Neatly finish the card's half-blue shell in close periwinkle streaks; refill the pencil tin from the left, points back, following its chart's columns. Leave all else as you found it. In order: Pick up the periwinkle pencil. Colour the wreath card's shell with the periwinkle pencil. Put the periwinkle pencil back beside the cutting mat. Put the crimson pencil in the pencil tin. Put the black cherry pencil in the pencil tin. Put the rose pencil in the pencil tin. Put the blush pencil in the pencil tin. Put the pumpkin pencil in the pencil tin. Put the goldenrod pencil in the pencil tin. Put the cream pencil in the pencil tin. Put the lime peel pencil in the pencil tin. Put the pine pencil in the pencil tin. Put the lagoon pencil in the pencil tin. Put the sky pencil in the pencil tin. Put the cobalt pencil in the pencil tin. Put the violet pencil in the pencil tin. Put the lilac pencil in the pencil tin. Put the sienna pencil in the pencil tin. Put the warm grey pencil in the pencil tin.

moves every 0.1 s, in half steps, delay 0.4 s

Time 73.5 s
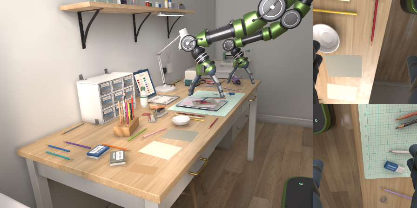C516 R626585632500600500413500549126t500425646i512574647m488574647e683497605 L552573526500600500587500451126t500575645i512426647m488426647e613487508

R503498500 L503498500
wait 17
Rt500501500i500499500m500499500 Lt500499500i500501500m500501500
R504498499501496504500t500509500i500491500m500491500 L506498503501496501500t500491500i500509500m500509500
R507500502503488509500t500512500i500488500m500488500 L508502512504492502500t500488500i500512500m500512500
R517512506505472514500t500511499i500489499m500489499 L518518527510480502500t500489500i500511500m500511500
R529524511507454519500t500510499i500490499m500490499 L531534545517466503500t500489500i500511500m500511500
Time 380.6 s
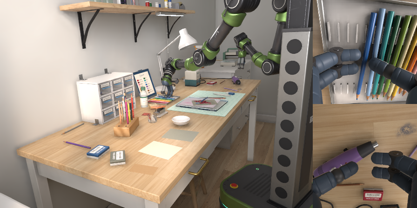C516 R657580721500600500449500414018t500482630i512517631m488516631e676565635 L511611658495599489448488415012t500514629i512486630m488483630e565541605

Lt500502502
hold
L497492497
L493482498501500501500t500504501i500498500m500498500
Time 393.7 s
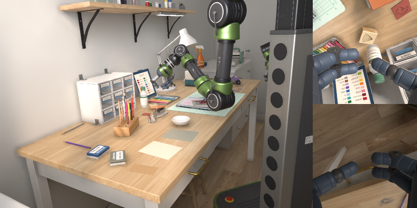C516 R687595663500600500423500436018t500482630i512517631m488516631e676580576 L500580597471591530411485456017t500518629i512483631m488484631e569582528

L493492493
L479484484499498499500
L451480463496494496500
L422482444492490491500
L392486427488482487500
L369488415483476483500
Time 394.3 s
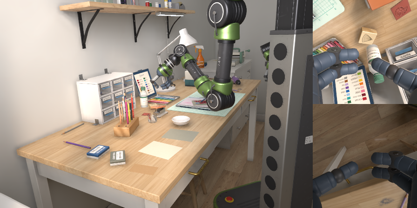C516 R687595663500600500423500436018t500482630i512517631m488516631e676580576 L499579596471591530411486456017t500518629i512483631m488484631e568581528

L358486406481468477500
L355482400479464473500
L361482392481462474500
L367486383484462474500
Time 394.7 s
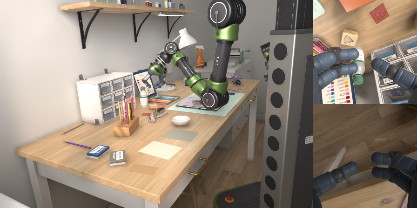C516 R687595663500600500423500436018t500482630i512517631m488516631e676580576 L483577585475594522414489450017t500518629i512483631m488484631e560580534

L376496375486466480500
L382504370490470484500
L387516364495474489500
L390524361496476493500
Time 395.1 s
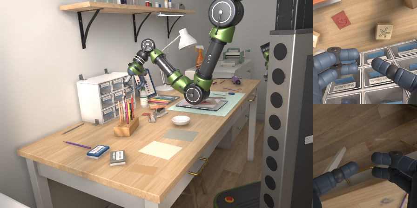C516 R687595663500600500423500436018t500482630i512517631m488516631e676580576 L460575568487599508425495434017t500518629i512483631m488484631e539573541

L393532361497480494500
L397538363497484494500
L400546363497486497500
L402552365499488499500
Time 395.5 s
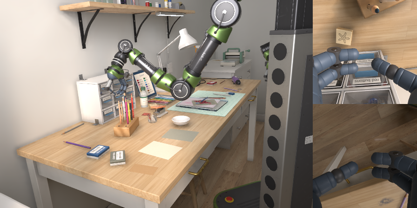C516 R687595663500600500423500436018t500482630i512517631m488516631e676580576 L441577546496600502436499423017t500518629i512483631m488484631e524567536

L404558367497488500500
L407562370499490499500
L415568382499492501500
L425570395499494501500
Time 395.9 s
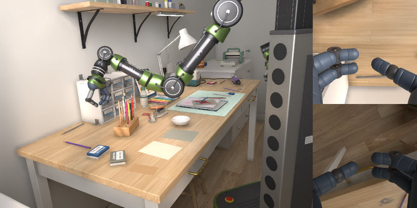C516 R687595663500600500423500436018t500482630i512517631m488516631e676580576 L424584523499600501444500417017t500518629i512483631m488484631e514561528

L441568418
L456560439499496501500
L474550464
L486536483
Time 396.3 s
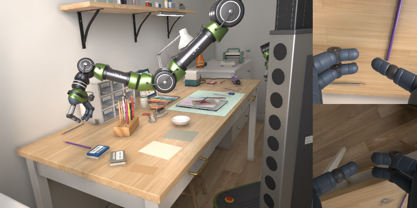C516 R687595663500600500423500436018t500482630i512517631m488516631e676580576 L409595503501600501448501415017t500518629i512483631m488484631e503551519

L496522493
hold
hold
hold
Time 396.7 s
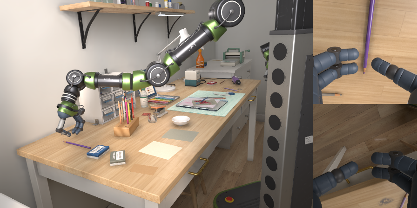C516 R687595663500600500423500436018t500482630i512517631m488516631e676580576 L403604494501600500450501414017t500518629i512483631m488484631e498544516

hold
hold
hold
hold
L504496502
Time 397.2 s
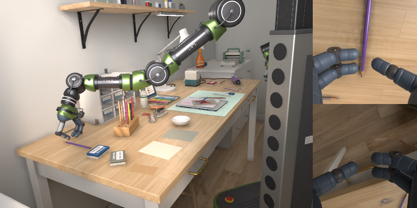C516 R687595663500600500423500436018t500482630i512517631m488516631e676580576 L403605494500600500450500414017t500518629i512483631m488484631e498544516

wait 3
L501498499
hold
L501500499
L501508499
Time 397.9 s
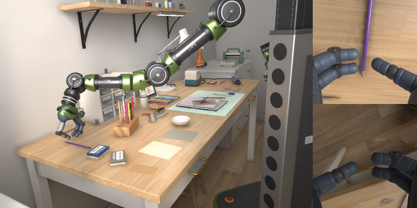C516 R687595663500600500423500436018t500482630i512517631m488516631e676580576 L403605494500600500450500414017t500518629i512483631m488484631e498545516

L501520499
L501528499501502501500
L501530499
L501526499
L501518499
L501510499
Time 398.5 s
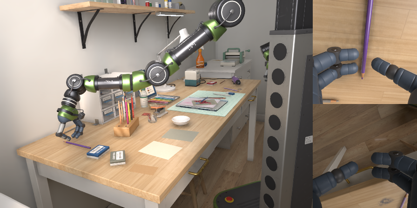C516 R687595663500600500423500436018t500482630i512517631m488516631e676580576 L403608494500600500449500414017t500518629i512483631m488484631e498544516

L501504499
hold
hold
L503498500
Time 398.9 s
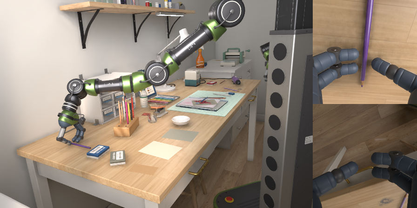C516 R687595663500600500423500436018t500482630i512517631m488516631e676580576 L403612494500600500449500414017t500518629i512483631m488484631e497544516

Lt500495501i500505500m500506500
hold
Lt500495500i500506500
Lt500494499i500506499m500506499
Lt500494500i500506500m500506500
Lt500495500i500505500m500505500
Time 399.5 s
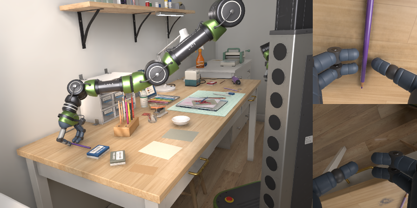C516 R687595663500600500423500436018t500482630i512517631m488516631e676580576 L403613494500600500449500414012t500515630i512486631m488486631e497544516

L501498499t500500499i500500499m500500499
L501502499t500497497i500502497m500502497
Li500502498
Lt500496499i500504499m500504499
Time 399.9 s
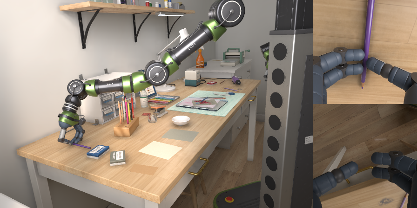C516 R687595663500600500423500436018t500482630i512517631m488516631e676580576 L403613494500600500449500414000t500509630i512492631m488492631e497544516

hold
Lm500505498
Lt500497498i500505497
hold
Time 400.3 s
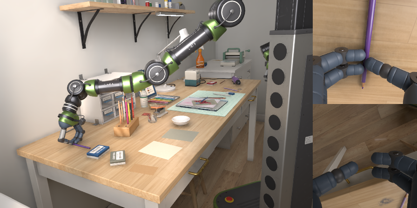C516 R687595663500600500423500436018t500482630i512517631m488516631e676580576 L403613494500600500449500414000t500508628i512492630m488492630e497543516

Lt500496498m500506497
hold
Lt500495497i500506496m500507496
hold
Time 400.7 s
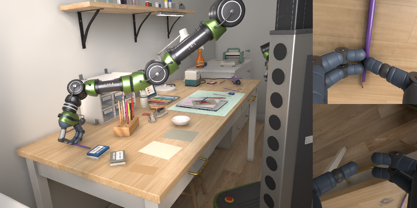C516 R687595663500600500423500436018t500482630i512517631m488516631e676580576 L403613494500600500449500414000t500508629i512492631m488492631e497543516

Lt500493497
hold
Lt500493496i500508496m500508495
hold
Lt500492495i500509495m500509494
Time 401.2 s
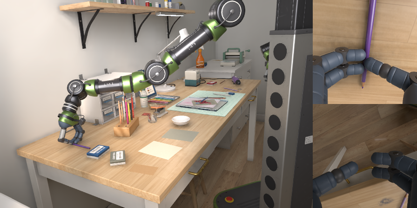C516 R687595663500600500423500436018t500482630i512517631m488516631e676580576 L403613494500600500449500414000t500508628i512492631m488492631e497543516

hold
Lt500491495i500509494m500510494
hold
Lt500490494i500510494m500511493
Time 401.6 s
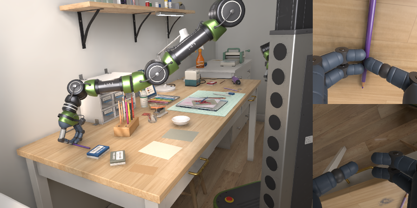C516 R687595663500600500423500436018t500482630i512517631m488516631e676580576 L403613494500600500449500414000t500508629i512492631m488492631e497543516

hold
Lt500489493i500511493m500512493
hold
hold
Lt500488492i500512492m500513491
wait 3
L504498499
L504494499
L504490499
L501482499
L501474499
L503466500
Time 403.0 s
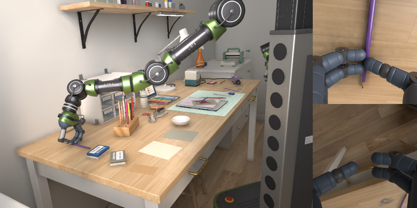C516 R687595663500600500423500436018t500482630i512517631m488516631e676580576 L403613494500600500449500414000t500508629i512492631m488493631e497544516

L503462500
L506454500
L510432502
L517404506
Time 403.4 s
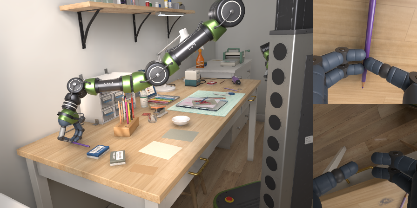C516 R687595663500600500423500436018t500482630i512517631m488516631e676580576 L403609494500600500449500414000t500508629i512492631m488493631e498544516

L528374518499500501500i500513491m500514490
L539354529498500504500
L551348545498500507500
L559350560500500511500
